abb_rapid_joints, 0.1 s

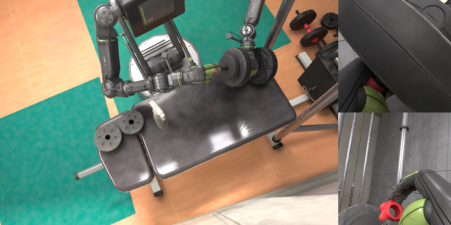R joints 44 25 -40 109 83 -28 3, 476 69 265, 6 90 -43, 54 33 78, 30, tips 15 23 124, 23 68 125, 6 67 125, -10 43 56, -22 42 51. L joints 63 71 -89 115 -37 -15 137, 520 191 90, 42 -57 -71, -82 11 -57, 20, tips 8 -3 125, 21 -38 69, 6 -39 69, -9 -27 67, -20 -30 66. Torso joints 215. Base. Camera 892 -250 1268, -32 6 -95, 47 88 -10
T_ROB_R: MoveAbsJ [43.9,25.2,-39.7,109.4,83.1,-27.9,2.7], vmax, fine, tool0;
T_ROB_R: g_MoveTo 29.9;
T_ROB_R: Set_thumb [15.5,22.6,124.0];
T_ROB_R: Set_index [23.0,68.4,125.3];
T_ROB_R: Set_middle [6.4,66.6,125.1];
T_ROB_R: Set_ring [-9.7,43.1,55.8];
T_ROB_R: Set_little [-22.1,41.5,50.6];
T_ROB_L: MoveAbsJ [63.4,70.9,-88.9,114.5,-36.6,-14.7,137.2], vmax, fine, tool0;
T_ROB_L: g_MoveTo 20.0;
T_ROB_L: Set_thumb [8.3,-3.4,125.4];
T_ROB_L: Set_index [20.5,-38.0,68.9];
T_ROB_L: Set_middle [5.7,-38.7,69.4];
T_ROB_L: Set_ring [-8.6,-27.4,67.0];
T_ROB_L: Set_little [-19.7,-30.2,66.5];
Set_torso [214.7];
Set_base [0.0,0.0,0.0];

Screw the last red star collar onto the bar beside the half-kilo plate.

T_ROB_R: MoveAbsJ [43.6,25.4,-39.7,109.8,82.9,-27.7,2.8], vmax, fine, tool0;
T_ROB_R: g_MoveTo 15.1;
T_ROB_R: Set_thumb [19.9,65.4,104.9];
T_ROB_R: Set_index [20.4,44.8,117.2];
T_ROB_R: Set_middle [5.6,46.4,115.7];
T_ROB_R: Set_ring [-9.8,42.4,56.0];
T_ROB_R: Set_little [-21.9,41.5,50.5];
T_ROB_L: MoveAbsJ [69.1,71.6,-93.9,115.3,-29.9,-14.7,132.0], vmax, fine, tool0;
T_ROB_L: g_MoveTo 19.1;
T_ROB_L: Set_thumb [8.7,-6.0,125.7];
T_ROB_L: Set_index [21.0,-39.4,61.9];
T_ROB_L: Set_middle [5.9,-39.6,66.6];
T_ROB_L: Set_ring [-8.8,-27.5,66.0];
T_ROB_L: Set_little [-17.2,-30.7,63.8];
Set_base [0.0,-0.1,0.0];
